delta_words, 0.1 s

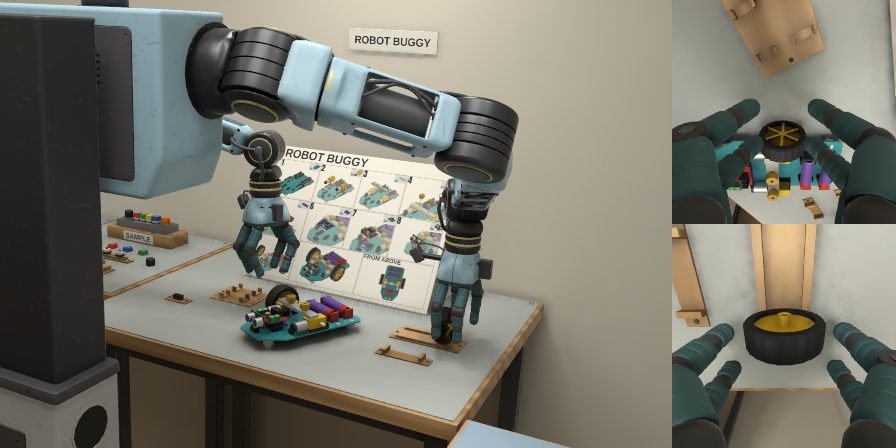R 227 492 1226, 0 100 0, 45 0 89, 80, tips 19 -48 131, 19 48 131, -19 48 131, -19 -48 131. L -111 447 1372, 4 100 -6, 80 0 60, 38, tips 19 27 131, 19 -27 131, -19 -27 131, -19 27 131. Base. Camera 534, 1 25 97, 100 -4 0

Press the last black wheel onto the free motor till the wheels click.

R away 1 close 1t500500500i500500500r500500500 L open 1t500501500i500500500m500500500r500500500 B500500500
